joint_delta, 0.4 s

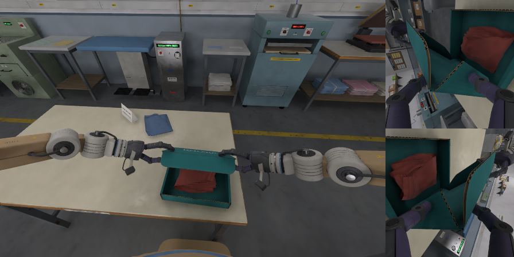R joints 83 52 -122 115 2 -1 61, 394 -103 214, 31 81 -50, 7 50 86, 61, tips 0 -39 146, 0 39 147. L joints 68 55 -97 104 -15 15 54, 408 122 213, 22 -85 -47, -3 48 -88, 62, tips 0 39 146, 0 -39 147. Torso joints 606. Base. Camera 97 5 678, 70 4 -71, 6 -100 0

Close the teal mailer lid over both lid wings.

R423507487522591446359497t500501500i500498499 L433519485528586463390496t500498500i500502500 B500500500
